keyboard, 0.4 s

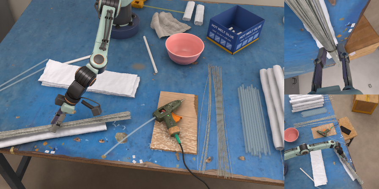R -266 731 542, -55 80 -22, 20 -12 -97, 22. Camera 786, 0 74 67, 100 0 0

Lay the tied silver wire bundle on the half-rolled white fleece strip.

> f18 x22
